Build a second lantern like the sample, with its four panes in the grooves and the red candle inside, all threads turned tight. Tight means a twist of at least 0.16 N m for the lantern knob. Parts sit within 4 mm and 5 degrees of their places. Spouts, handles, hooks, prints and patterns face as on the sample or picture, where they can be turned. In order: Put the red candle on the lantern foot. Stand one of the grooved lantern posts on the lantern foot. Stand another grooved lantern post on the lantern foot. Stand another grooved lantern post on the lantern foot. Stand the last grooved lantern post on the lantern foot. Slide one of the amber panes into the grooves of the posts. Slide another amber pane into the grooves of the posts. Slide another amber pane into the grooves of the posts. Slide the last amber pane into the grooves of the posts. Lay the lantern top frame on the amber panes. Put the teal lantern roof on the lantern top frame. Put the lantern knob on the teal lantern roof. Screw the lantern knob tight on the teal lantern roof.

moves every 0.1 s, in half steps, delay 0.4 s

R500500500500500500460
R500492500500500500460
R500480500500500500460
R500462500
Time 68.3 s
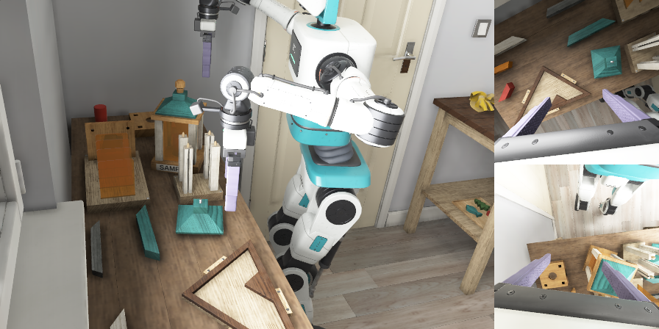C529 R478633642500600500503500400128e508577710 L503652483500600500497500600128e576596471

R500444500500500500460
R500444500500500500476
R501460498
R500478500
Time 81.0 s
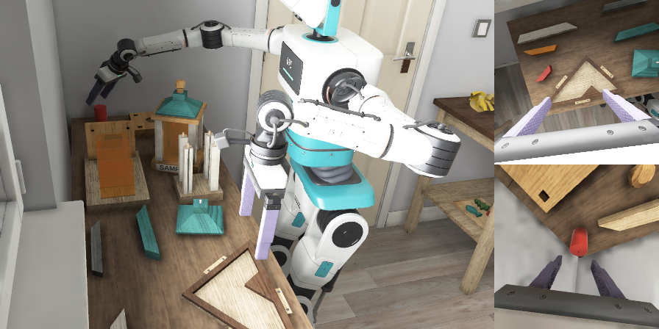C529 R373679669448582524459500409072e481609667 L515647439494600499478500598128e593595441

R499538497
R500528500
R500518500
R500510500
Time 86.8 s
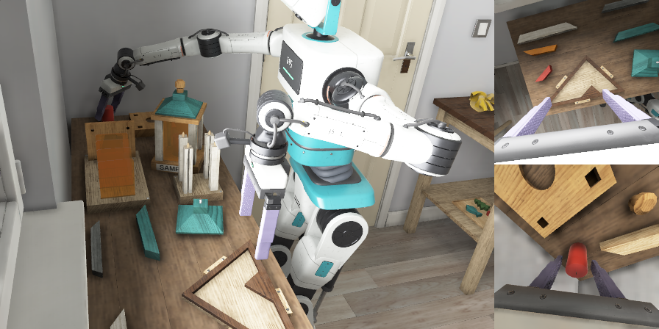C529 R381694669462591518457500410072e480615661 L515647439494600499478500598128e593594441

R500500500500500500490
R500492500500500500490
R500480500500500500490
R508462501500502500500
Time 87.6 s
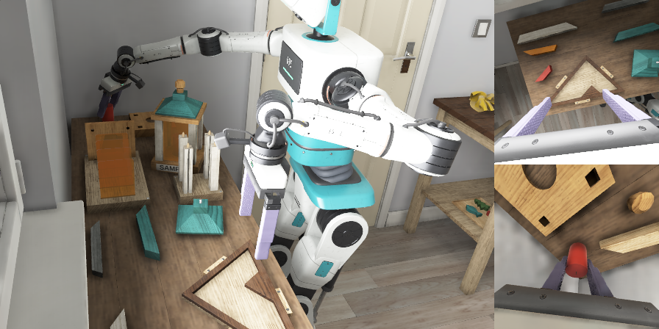C529 R381691669462591518457500410045e480614662 L515648439494600499478500598128e593594441

R602478505499520497500
R608488505499520497500
R609494503499520497500
R596502503499516497500
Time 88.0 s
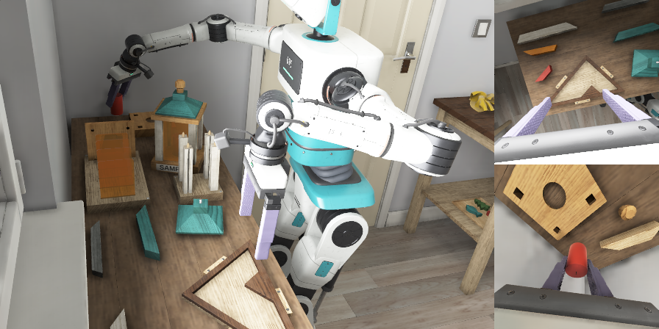C529 R393680669463590522450500414045e486605676 L515647439494600499478500598128e593594441

R573512503501510498500
R546522503
R519526500499502497500
R504522499e494500498
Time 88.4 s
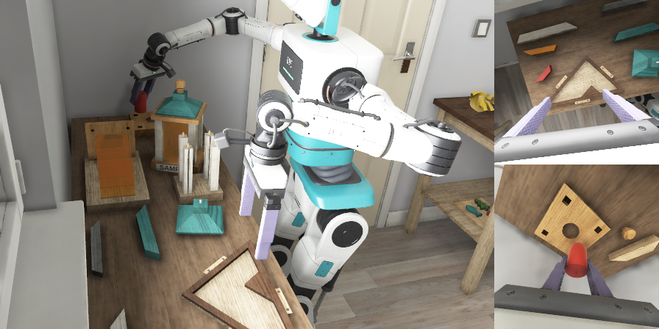C529 R415678670466590526438499422045e499602691 L515647439494600499478500598128e593594441

Re495496496
hold
hold
hold
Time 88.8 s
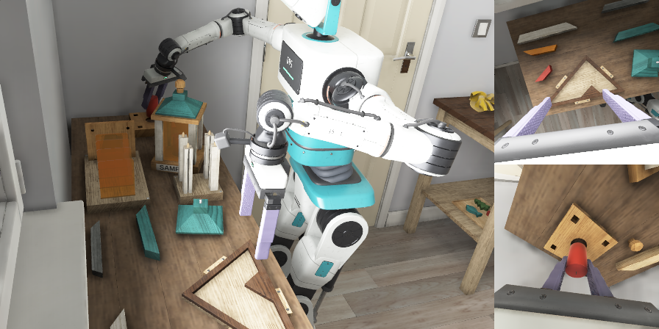C529 R424682671468591527435500424045e504603696 L515647439494600499478500598128e593594441

hold
R498508499
R498516499
R500518500
R500514500
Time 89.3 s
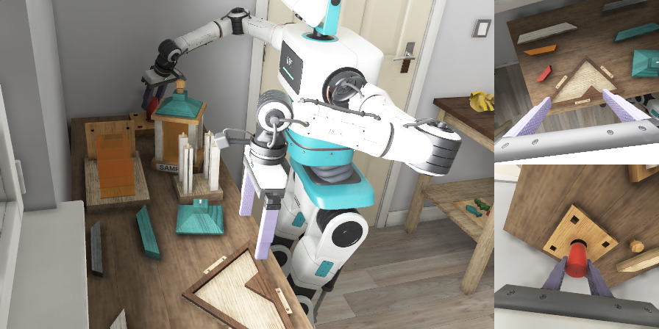C529 R424683671468591527435500424045e504603696 L515647439494600499478500598128e593594441

R500510500
R500510500
R500508500
R500506500
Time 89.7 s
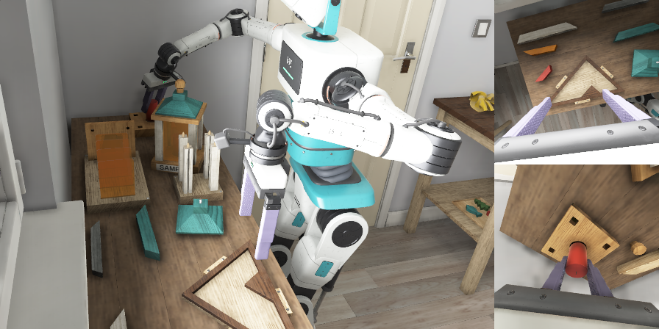C529 R423686670468591527435500424045e503603695 L515647439494600499478500598128e593594441

hold
R500504500
hold
hold
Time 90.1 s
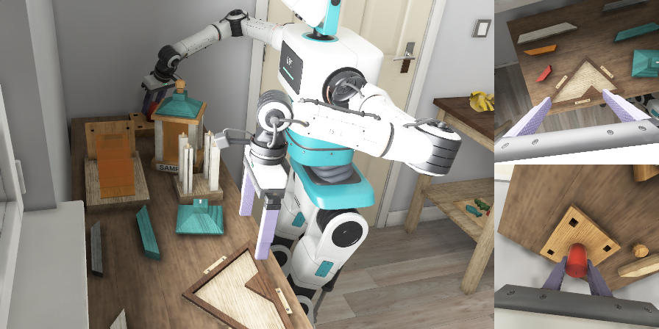C529 R423688670468591527435500424045e503604695 L515647439494600499478500598128e593594441

R500500500
hold
hold
hold
R500500500500500500511
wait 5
R500496500
R500482500
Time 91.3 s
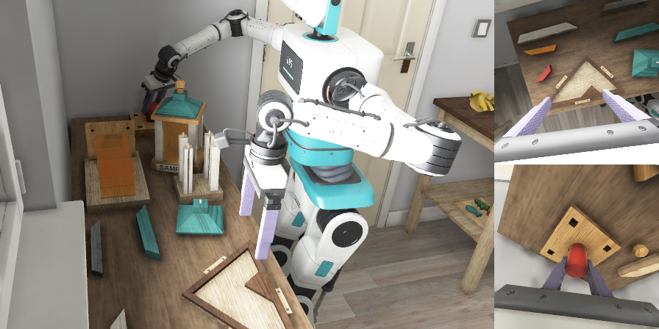C529 R423688670468591527435500424045e503604695 L515647439494600499478500598128e593594441

R500460500
R500434500
R500412494
R497402484499504497500
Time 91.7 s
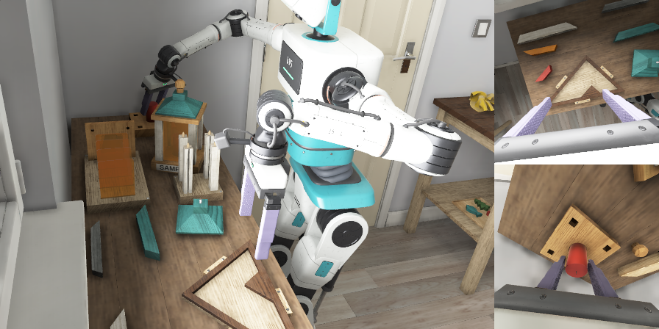C529 R423687670468591527435500424056e503604695 L515647439494600499478500598128e593594441

R496404469497508495500
R491414446496510494500
R486430428494512494500
R483452412494512494500e441466436
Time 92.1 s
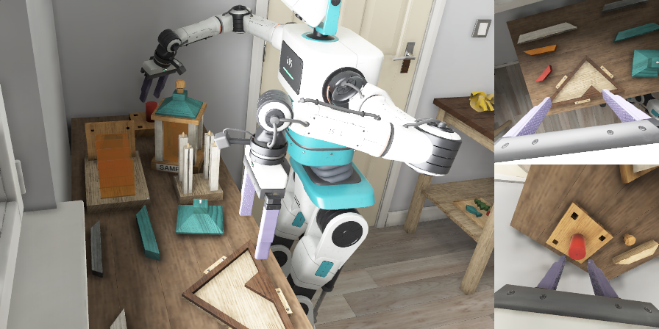C529 R423674670468591527435500424056e504601696 L515647439494600499478500598128e593594441

R481468401494514494500e442470428
R483480395492514493500
R488486392492512493500
R496488393492512493500
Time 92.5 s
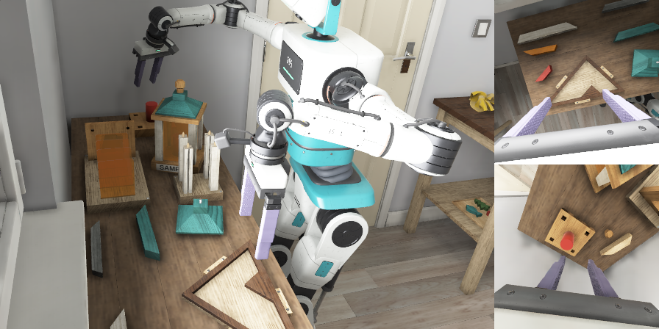C529 R421654657474593525429499430056e497595690 L515647439494600499478500598128e593594441

R504488394492514493500
R515486393491514495500
R524486396491512495500
R534484400491512495500
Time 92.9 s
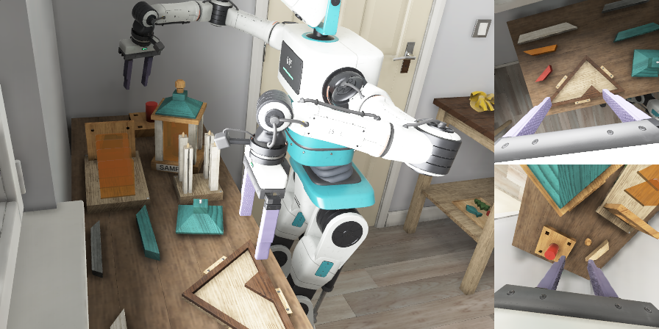C529 R418650636481595523423500436056e485590673 L515648439494600499478500598128e593594441

R546484401491512495500
R557484407491512495500
R563486414491514495500
R570486418491514497500
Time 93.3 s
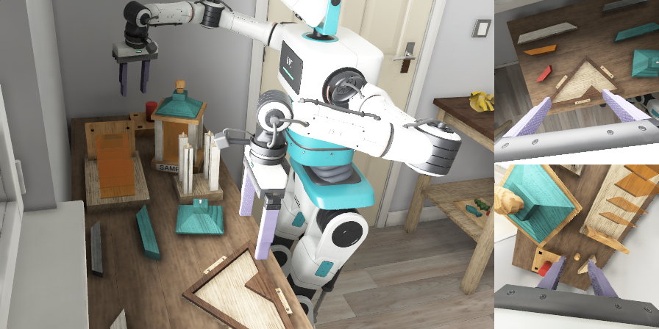C529 R422646610489598518416500446056e479588657 L515647439494600499478500598128e593594441

R578486425491512495500
R585486429489512494500
R587492434489514494500
R587504436489514494500e499496485
